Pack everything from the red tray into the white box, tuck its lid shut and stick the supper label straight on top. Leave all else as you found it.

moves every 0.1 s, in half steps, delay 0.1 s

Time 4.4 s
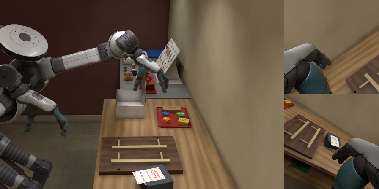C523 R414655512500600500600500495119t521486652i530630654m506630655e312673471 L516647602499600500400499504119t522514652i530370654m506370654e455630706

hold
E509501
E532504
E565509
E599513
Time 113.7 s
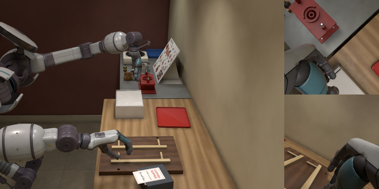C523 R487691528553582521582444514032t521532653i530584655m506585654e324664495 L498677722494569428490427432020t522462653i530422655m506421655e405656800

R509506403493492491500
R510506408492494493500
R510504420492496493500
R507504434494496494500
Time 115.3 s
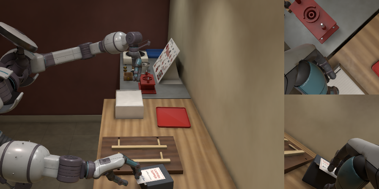C523 R498699501558579519575439525032t521532653i530584655m506585654e336663496 L498677722494569428490427432020t522462653i530422655m506421655e405656799

R528500512
R516498505
R508498502
hold
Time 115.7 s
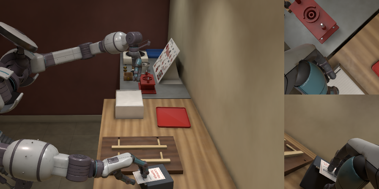C523 R504700503558579519575439525032t521532653i530584655m506585654e342661497 L498677722494569428490427432020t522462653i530422655m506421655e405656799

hold
Ri500499500
R498498499t500503500i500495500m500496500
R500496500t500504500i500494500m500495500
R500494500t500504500i500494500m500495500
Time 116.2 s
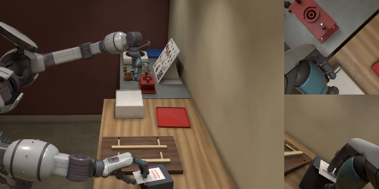C523 R504699503558579519575439525028t521533653i530581655m506583654e342661497 L498677722494569428490427432020t522462653i530422655m506421655e405656799

R502494501t500504500i500494500m500495500
R502494501t500503500i500494500m500495500
R502494501t500504500i500494500m499495500
R500494500t500504500i500494500m499495500
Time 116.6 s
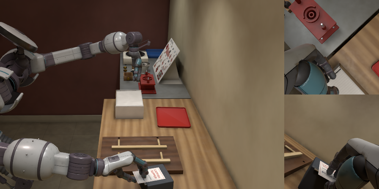C523 R504698503558579519575439525017t521538653i530574655m506576655e343661497 L498677722494569428490427432020t522462653i530422655m506421655e405656799

R500492500t500504500i500494500m500495500
R500492500t500504500i500493499m500495500
R500494500t500504500m500495500
R502496501t500504500i499499499m500495500
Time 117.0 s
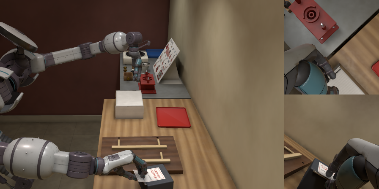C523 R504697503558579519575439525006t521542653i530567655m506570655e342661497 L498677722494569428490427432020t522462653i530422655m506421655e405656799

Rt500505500m500495500
Rt500506500
Rt500505499i500496499m500498499
Rt502515494i500489496m501494496
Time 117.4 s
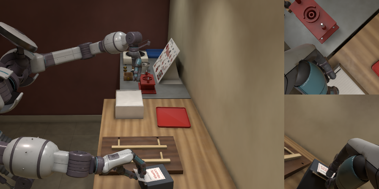C523 R504696503559579519575439525002t521545654i529567654m505567656e342661497 L498677722494569428490427432020t522462653i530422655m506421655e405656799

Rt503525490i499483493m501490494
R504496500t503526489i499482492m501489494
R506488501i499481492
R508480502
